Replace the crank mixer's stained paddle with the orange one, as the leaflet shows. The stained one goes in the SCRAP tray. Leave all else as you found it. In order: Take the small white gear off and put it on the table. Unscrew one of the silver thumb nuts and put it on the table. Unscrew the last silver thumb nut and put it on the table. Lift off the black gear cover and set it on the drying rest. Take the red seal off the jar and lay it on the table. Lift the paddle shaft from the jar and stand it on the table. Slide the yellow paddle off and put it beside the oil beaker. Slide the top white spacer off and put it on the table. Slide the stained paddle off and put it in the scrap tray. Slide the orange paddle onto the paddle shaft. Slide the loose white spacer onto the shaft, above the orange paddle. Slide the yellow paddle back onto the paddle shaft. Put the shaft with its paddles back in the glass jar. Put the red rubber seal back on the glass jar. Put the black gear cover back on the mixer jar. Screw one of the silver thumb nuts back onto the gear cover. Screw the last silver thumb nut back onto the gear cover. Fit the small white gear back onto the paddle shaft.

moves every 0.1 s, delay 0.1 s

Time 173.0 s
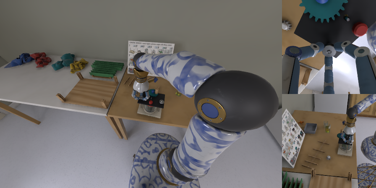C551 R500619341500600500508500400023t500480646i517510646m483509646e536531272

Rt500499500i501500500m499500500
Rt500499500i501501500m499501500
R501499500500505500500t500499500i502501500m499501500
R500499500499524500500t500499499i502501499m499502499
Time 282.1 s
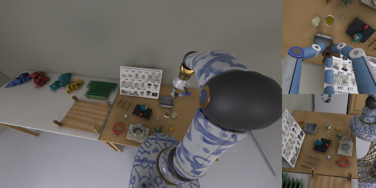C551 R557620347500600500409500541018t500483646i510506646m481511647e538531272

hold
R502514509500498500500t499505498m513493494
R503529518500496500500
R504540526500495500500
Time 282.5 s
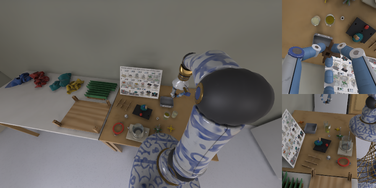C551 R558626351500600500408500538018t500483646i510506646m481511647e535533279

R505543528500495500500t499506497i490499495m515492492
R505545528501495500500t499507497i489499495m516491492
R505545528501495500500t499508497i488498494m516491491
R505545528501495500500t499507497
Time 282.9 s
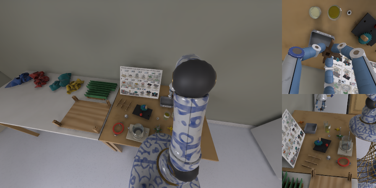C551 R560643361500600499405500532017t500484646i510506646m481511647e532539294

R505545528501495500500t499507497i488499494
R505545529502495500500t499507496e501530538
R505545528502495500500e502533536
R505545528501495500500
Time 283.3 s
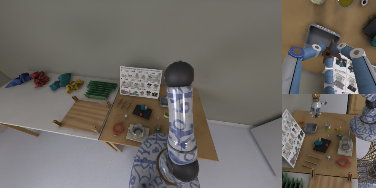C551 R562665374500600499403500524017t500484646i510506646m481511646e532555316

R504544528501495500500
R504540526501495500500
R504533521502496500500t499507498i488499495
R502519512502497500500
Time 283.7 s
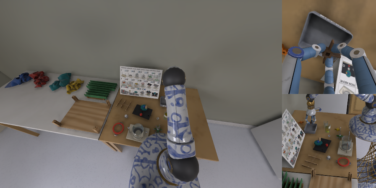C551 R564682385500600499401500517017t500484646i510506646m481511646e535570327

R500506505
R500500501t499505498i490500496m514492493
Rt499504498i492500497m512493494
Rt499504498
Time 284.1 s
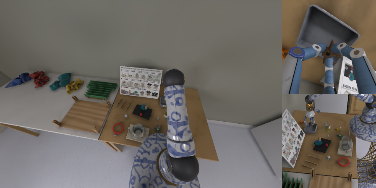C551 R564683386500600500401500515017t500484646i510506646m481511646e536571328

Rt499504498
R500507500t499504498
R500521500
R501530500
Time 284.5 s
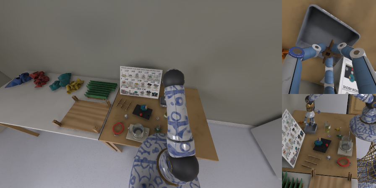C551 R564687386500600500401500515018t500484646i510506646m481511646e536573330

R500531500
R500525499t499505498i490499496m514493494e499516508
R500518499t499506497i489499495m515492493
R500510500t499505498i491499496m514493494
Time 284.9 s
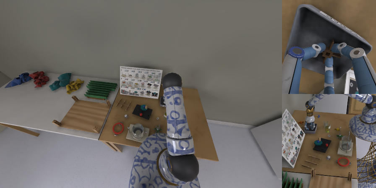C551 R564698386500600500401500515017t500484646i510506646m481511646e537580333

Rt499504498m513493494
Rt499505498i490499495m514492493
Rt499506497i488498494m515491492
Rt499507497i487498494m516491492
R500504500t499507497
R500502499t499506497
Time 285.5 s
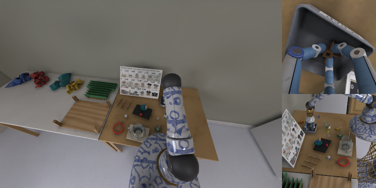C551 R564698387500600501401500515017t500484645i510506645m481512646e537580334

R500501499t500503499i493499498m508495497
Rt500500499i499500500m501500500
Rt500499500i501501500m499501500
R500501500t500498500i502501500m499501500
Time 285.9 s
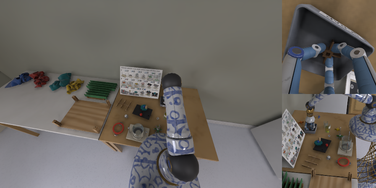C551 R564698386500600500401500515019t500483645i511506646m480512646e537580333

Rt500498500i502502500m498501500
Rt500497500i503502500m498502500
Rt500490501i513508501m491505501
Rt500487501i515509501m489506501
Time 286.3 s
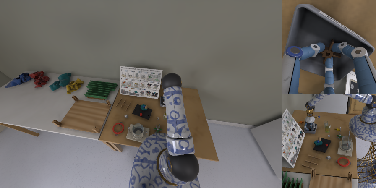C551 R564698386500600500401500515023t500481645i513507645m479513645e537580333

Rt500487501i516510501m489506501
Rt500490501i512507501m491504501
R500495500t500496501i506503501m497501501
R500484500t500501501i500499501m502498501
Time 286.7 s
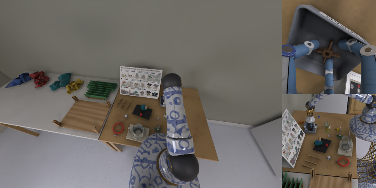C551 R564698386500600500401500515049t500468646i527516646m471518646e537580333

R503474502500503500500t500498500i504502500m498500500
R509470507500508500500i502501500m499500500
R517475513501513501500m499501500
R525484519501516501500
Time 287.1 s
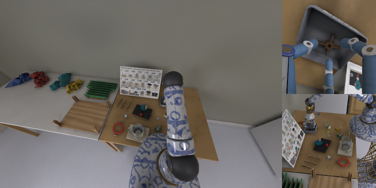C551 R566687389500600501403500523054t500465647i530517646m470517647e538575331

R529492523501518501500
R530496525501519500500
R530497524502519500500
R531498523503518500500
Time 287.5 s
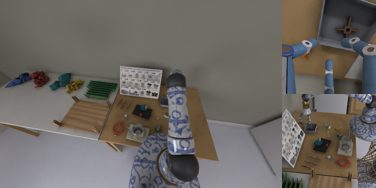C551 R579684398500600502413499548054t500465646i531518646m470518647e545584335

R531498524503518500500
R530498524502519500500
R528498522502519500500
R524498519503518500500
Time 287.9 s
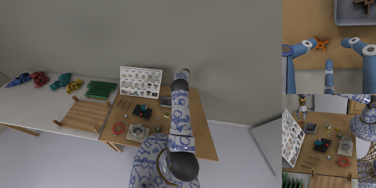C551 R592683408501600504429498571054t500465646i531518646m470518647e556598337

R517499514502514499500
R508499506501507500500
R501500502501502500500
hold
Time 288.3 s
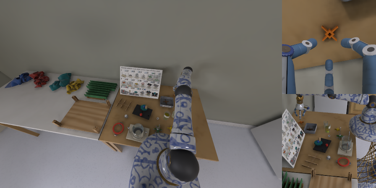C551 R597682413502600506442497581054t500465646i531518646m470518647e562605337

hold
R499514500t500502500i498499500m503498499
R498528499t500506499i493496498m508495498
R499533500t500502499i497499499m503498499
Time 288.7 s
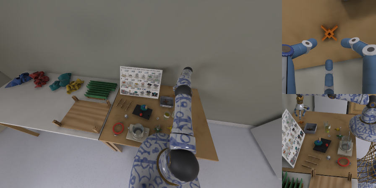C551 R597687413502600506442496581052t500466646i530517646m471517646e561608338

R500530500t500499500i501501500m498501500
R500523500i503502501
R500515500
R500508500
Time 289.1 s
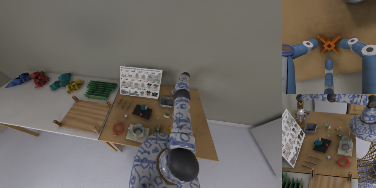C551 R597698413502600506442497581051t500466646i529517646m472516646e563616337

R500505500
R500505500
Rt500499501
Ri501500501
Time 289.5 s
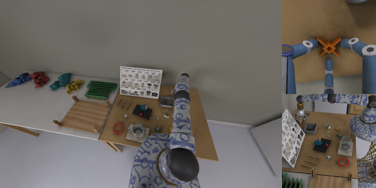C551 R597699413503600506442497581051t500467646i529517646m471517646e564616338

hold
R500504500
R500502500
R500501500t500501501i499498501m501499501
Rt500504500i497497500m506496500
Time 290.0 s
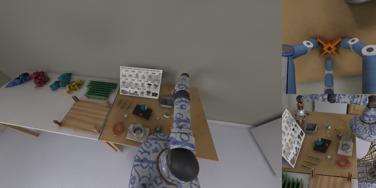C551 R597699413503600506442497581051t500467646i529517647m471517646e563616337

R500501500i496497500m508495500
Rt500505500i495497500m504498500
R499501501t500505500i495497500m504498500
Ri496497500
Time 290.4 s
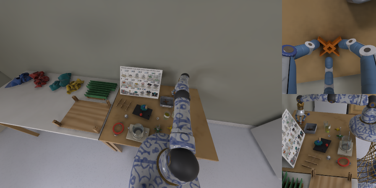C551 R597699413503600506442497581039t500472647i524514647m477513646e563616337

Rt500502499i497498499m503498499
Rt500506498i492495497m509495497
Rt500510496i487493494m513492494
Rt500510497i488493495m512493495
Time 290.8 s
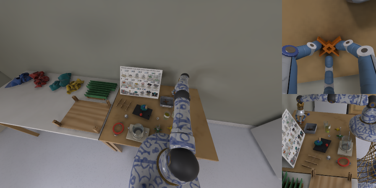C551 R597699413503600506442496581023t500478645i517510644m485509644e563616337

R500500498t500508497i491495496m509495496
R499500497499500501500t500505499i495496498m504498499
R498500495498500501500t500503500i499497500m501500501
R498500494497500501500t500501500i501498500m498501501
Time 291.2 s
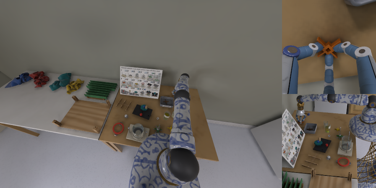C551 R596699412502600505442497581020t500479645i515510644m487508644e563615337

R497500491496500501500t500500501i502498500m497501501
R497500491496500501500t500499500i502499500m497501501
R497500494t500500501
R499500497499500501500i500500501m499501501
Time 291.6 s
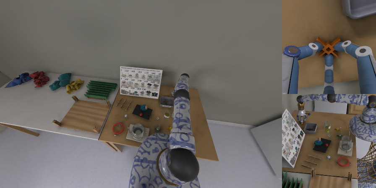C551 R595699409501600500442500581024t500478646i518510645m485509645e562614338

R500500499i501500501m499501501
Rt500501499i498499500m501500500
Rt500504498i493495497m505497498
Rt500508496i489493494m510494495
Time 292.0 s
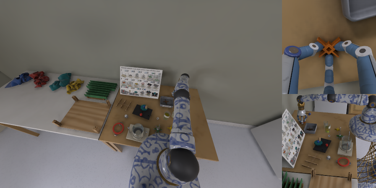C551 R595699408500600500442500581023t500479646i517510646m485509645e562614338

Rt500509497i489493494m510494495
Rt500509497i490492495
hold
hold
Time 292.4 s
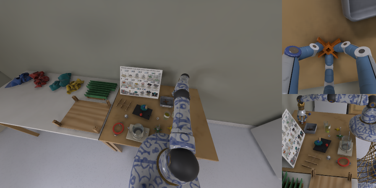C551 R595699408500600500442500581019t500480646i515509645m488508644e562614338

Rt500509496
hold
hold
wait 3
R500495500
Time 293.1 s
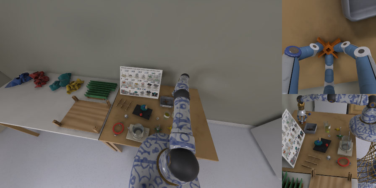C551 R595699408500600500442500581019t500480645i515509645m488508644e562614338

R500490500
R500486500
R500485500e494491500
R500489500i491491495m507496497
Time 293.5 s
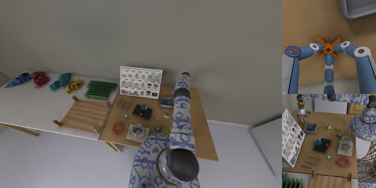C551 R595694409500600500442500581019t500480645i515509645m488508644e561610338

hold
hold
hold
R491491490
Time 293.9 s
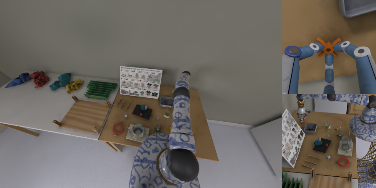C551 R595693409500600500442500581019t500480645i516509645m488508644e561610338

R482482479
R473480468
R469484462
R467487459
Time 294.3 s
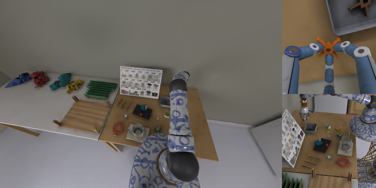C551 R585686396500600501442499582019t500480645i515509645m488508644e546586335

R466488458
R466490458e469463481
R466492459
R470498464
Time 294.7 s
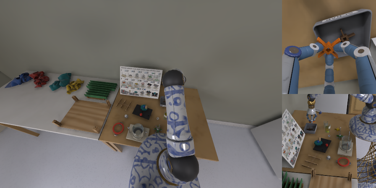C551 R571682379500600501442499582019t500480645i515509645m488508644e533569327

R476503470i491491494m505495497
R487504483
R495502494
R499500499499500500500
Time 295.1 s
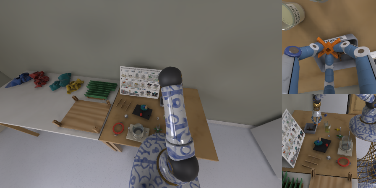C551 R564683371500600501442499582019t500480646i515509645m488508644e530565323

hold
hold
R501500501
R502500503 B498501500
